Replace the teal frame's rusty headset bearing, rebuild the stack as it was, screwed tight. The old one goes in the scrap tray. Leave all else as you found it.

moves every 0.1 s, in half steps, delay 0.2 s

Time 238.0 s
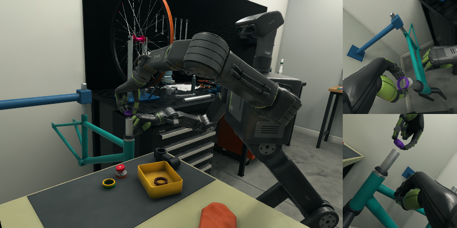C516 R461596495439570462441428463000t514541624i521551626m504550625r488551622l472553609e558602570 L463563471500600500585500447029t515477625i524433626m507432626r490458556l478458551e521502393

hold
hold
hold
hold
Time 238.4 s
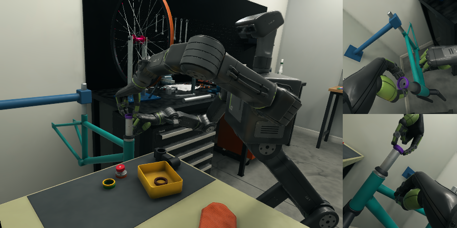C516 R461596494439570462441428463000t514541624i521551626m504550625r488551622l472553609e558602570 L463566472500600500585500447029t515477625i524433626m507432626r490458556l478458551e521503393

hold
L501498494
hold
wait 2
L502500500
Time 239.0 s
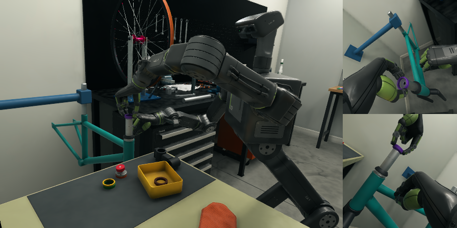C516 R461596494439570462441428463000t514541624i521551626m504550625r488551622l472553609e558602570 L462566471500600500585500447029t515477625i524433626m507432626r490458556l478458551e521503393

hold
L502502500t502490498i500505499m499505498r500499500
hold
L502504500
L502504498
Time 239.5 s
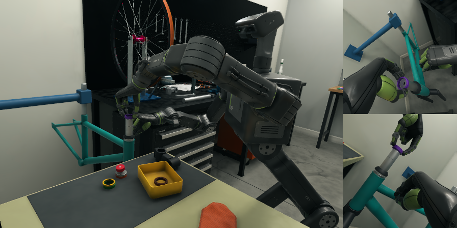C516 R461596494439570462441428463000t514541624i521551626m504550625r488551622l472553609e558602570 L462567472500600500585500448029t515477625i524433626m506433625r490457556l478458551e521503393

L502506498
L502504498
L502502500
hold
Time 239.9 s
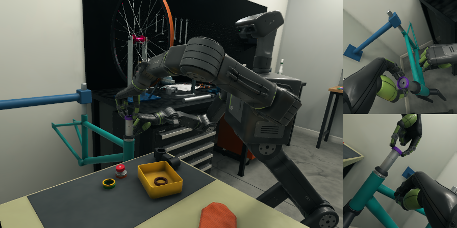C516 R461596494439570462441428463000t514541624i521551626m504550625r488551622l472553609e558602570 L462568472500600500585500447029t516477625i525433626m506433625r490457556l478458551e520504393

Lt500490498
hold
L502498498
L502506498
L502516498
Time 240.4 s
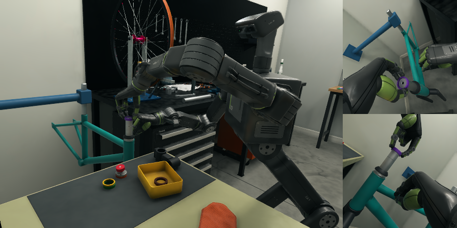C516 R461596494439570462441428463000t514541624i521551626m504550625r488551622l472553609e558602570 L462569472500600500585500447029t516476625i525433626m506433625r490457556l478458551e520504393

L502530498e493508505
L502542498e491512505
L502548500e489520505
L500548498e489522505
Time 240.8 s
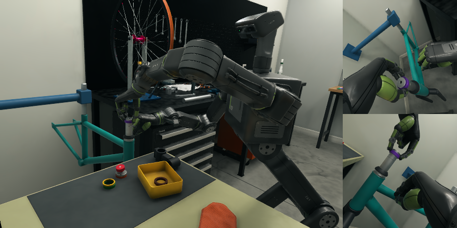C516 R461595494439570462441428463000t514541624i521551626m504550625r488551622l472553609e558602570 L462574472500600500585500447029t516476625i525433626m506433625r490457556l478458551e519506394

L500536498
L502524498
L502516498t499490498i499506499
L502512498
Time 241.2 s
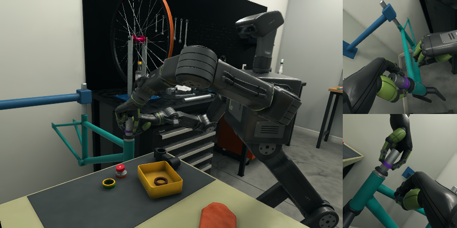C516 R461596494439570462441428463000t514541624i521551626m504550625r488551622l472553609e558602570 L462583472500600500585500447029t516476625i525433626m506433625r490457556l478458551e517510394

hold
hold
hold
Lt500495499i499503499m500502499
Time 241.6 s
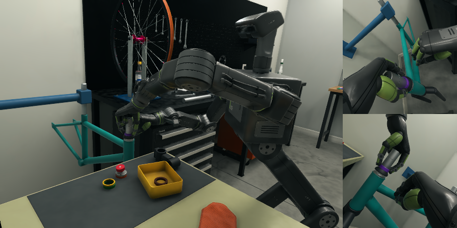C516 R461596494439570462441428463000t514541624i521551626m504550625r488551622l472553609e558602570 L462585472500600500585500447029t515477625i524433626m506433625r490457556l478458551e517511394

Lt501500500i500501500m500501500
Lt500502500i500498500m500498500
Lt500504500i500496500m500496500
Lt500507500i500489500m500491500r500501502l500501501
Lt500505500i499491499m500493500r500500504l501503503
L502498500t500502500i499495499r500502506l500501504
Li499500500m501499500r500501503l501501506
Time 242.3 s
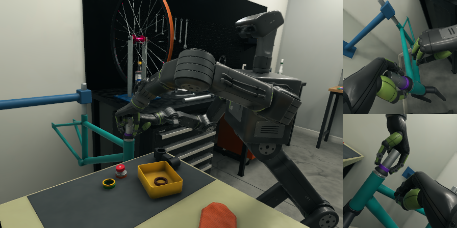C516 R461596494439570462441428463000t514541624i521551626m504550625r488551622l472553609e558602570 L462585471500600500585500447038t515481625i525428626m506428625r490457556l478458551e517511394

Lt500499500i500501500r500500502l501501505
Li500501500r500502503
L502490500l500500502
L502480500r500501503
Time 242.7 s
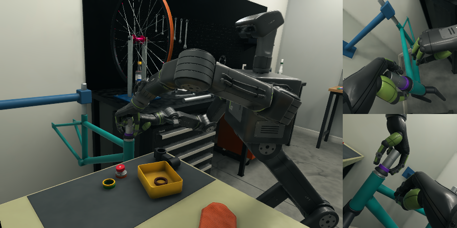C516 R461596494439570462441428463000t514541624i521551626m504550625r488551622l472553609e558602570 L462585472500600500585500447044t515483625i524424626m506424625r490458562l479461558e517511394

L502460498l500500501
L502436498
L502416498r500500501e519462497
L503408496e521460497
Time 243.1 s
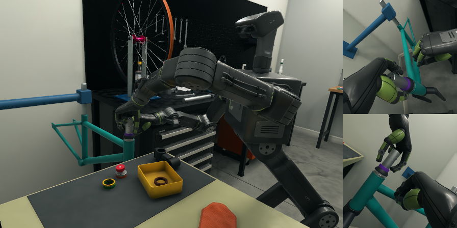C516 R461596494439570462441428463000t514541624i521551626m504550625r488551622l472553609e558602570 L462580472500600500585500448044t515483625i524424625m507424625r490460565l478461559e518508393

L505420482
L503448462
L501478437
L500502413
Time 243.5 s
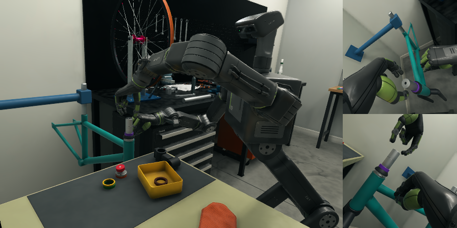C516 R461596495439570462441428463000t514541624i521551626m504550625r488551622l472553609e558602570 L462562469500600500585500447044t515483625i524424625m507424625r490460566l478461560e523501390

L501516397e535522428
L501522393e540524429
L501522393e542530431
L501524391e544536436
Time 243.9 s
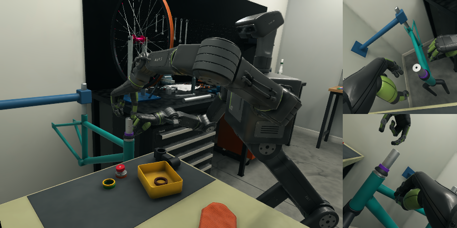C516 R461596494439570462441428463000t514541624i521551626m504550625r488551622l472553609e558602570 L462563453500600500585500448044t515483625i524424625m507424625r490460566l478461560e528505379

L499522391e545536442
L499520393e546538446
L499520393e543536454
L501524393e542534460
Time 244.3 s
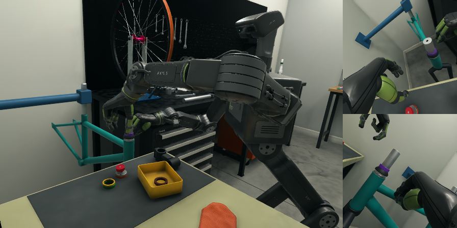C516 R461596494439570462441428463000t514541624i521551626m504550625r488551622l472553609e558602570 L462569427500600500585500447044t515483625i524424625m507424625r490460566l478461560e540514362

L502536401e537532467
L502554417
L498568441
L498576469
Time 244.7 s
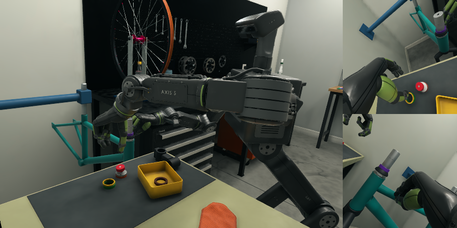C516 R461595494439570462441428463000t514541624i521551626m504550625r488551622l472553609e558602570 L462576405500600500585500448044t515483625i524424625m507424625r490460566l478461560e548521354

L499566490
L502546498
L502522500
L502506502
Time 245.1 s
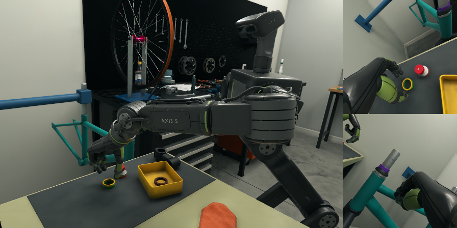C516 R461596494439570462441428463000t514541624i521551626m504550625r488551622l472553609e558602570 L462591398500600500585500447044t515483625i524424625m507424625r490460566l478461560e548527353

hold
hold
hold
hold
hold
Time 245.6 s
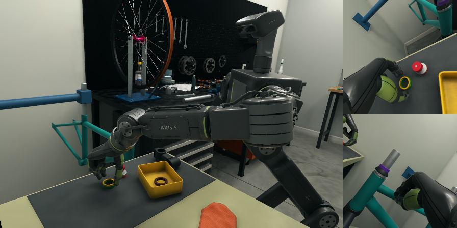C516 R461596494439570462441428463000t514541624i521551626m504550625r488551622l472553609e558602570 L462593398500600500585500447044t515483625i524424625m507424625r490460566l478461560e548528353

L501496504
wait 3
L502504502
L502510502
L502514502e495498503
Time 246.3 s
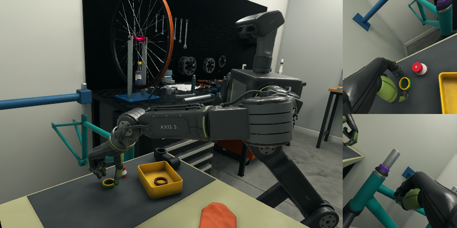C516 R461596494439570462441428463000t514541624i521551626m504550625r488551622l472553609e558602570 L462594399500600500585500447044t515483625i524424625m507424625r490460566l478461560e548528354

L500512502
L500506502
hold
hold
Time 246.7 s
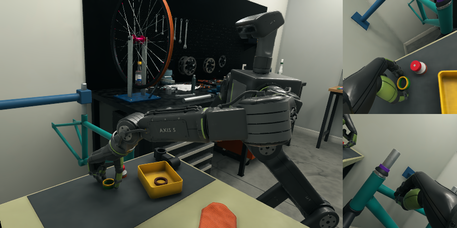C516 R461596494439570462441428463000t514541624i521551626m504550625r488551622l472553609e558603570 L461597399500600500585500448044t515483625i524424625m507424625r490460566l478461560e547528354

hold
L504498503t500487500i500512500m500512500
hold
Lt500487500i500512500m500512500
Lt501496498i500500499m500500499
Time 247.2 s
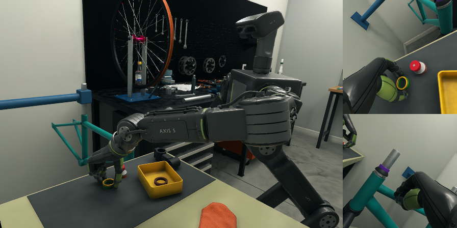C516 R461596494439570462441428463000t514541624i521551626m504550625r488551622l472553609e558602570 L462597399500600500585500447030t515476625i524431626m507431626r490460566l478461560e547528354

Lt501492497i499501499m500501498r500500497l501500498
Lt501491497
Lt501489498i499506499m499506498r500500497l501500497
Li499507499r500500497l501500497
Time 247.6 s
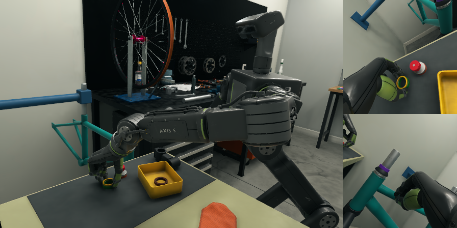C516 R461596494439570462441428463000t514541624i521551626m504550625r488551622l472553609e558602570 L462597399500600500585500447030t515475624i524431626m507430625r490460564l479461558e547528354

hold
Lr500500497l500500498
hold
Lr500499498l500499498
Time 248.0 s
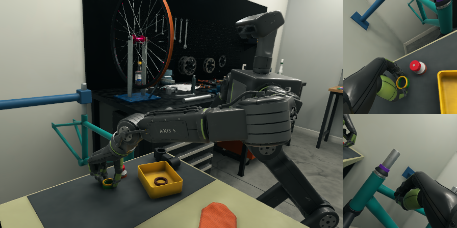C516 R461596494439570462441428463000t514541624i521551626m504550625r488551622l472553609e558602570 L462597399500600500585500447029t515475625i524432626m506432625r490460560l479461555e547528354

L502494500
L502486500
L502480502t500490498r500499499l500499499
L502478502
L502482502
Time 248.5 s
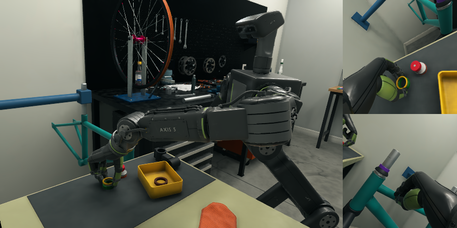C516 R461596494439570462441428463000t514541624i521551626m504550625r488551622l472553609e558602570 L462595399500600500585500447029t515475625i524432626m506432625r490459559l479460553e547527354

Lm501505499r500499499
hold
hold
L502486500
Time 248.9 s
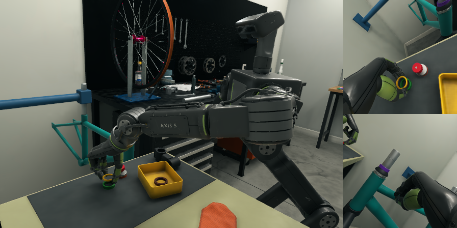C516 R461596494439570462441428463000t514541624i521551626m504550625r488551622l472553609e558602570 L462593399500600500585500447029t515475625i524432626m506431626r490458558l478459553e548527354

L502470502
L503446507
L504426515
L503418539e492464511
